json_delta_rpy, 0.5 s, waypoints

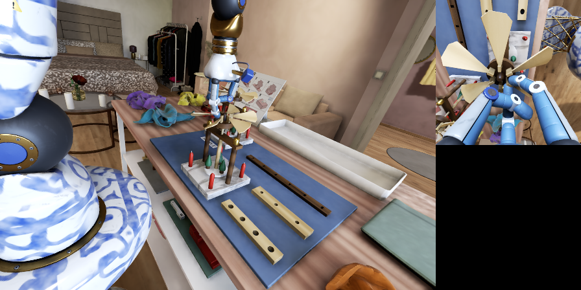R 442 97 234, 7 0 -100, -89 45 -6, 14, tips 0 27 99, 8 4 147, -8 4 147. Base. Camera 129 -324 408, 54 70 -47, 82 -55 14

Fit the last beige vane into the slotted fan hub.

{"arm": {"position": {"x": 1.4, "y": 0.1, "z": -6.4}, "rotation": {"roll": 0.2, "pitch": 0.8, "yaw": 0.0}, "grip": 0.09, "thumb": {"thumb_x": 0.0, "thumb_y": 0.2, "thumb_z": -0.5}, "index": {"index_x": -14.9, "index_y": -0.4, "index_z": -7.0}, "middle": {"middle_x": 14.6, "middle_y": -1.2, "middle_z": -6.9}}, "base": {"forward": 0.2, "left": -0.3, "turn_left": 0.0}}
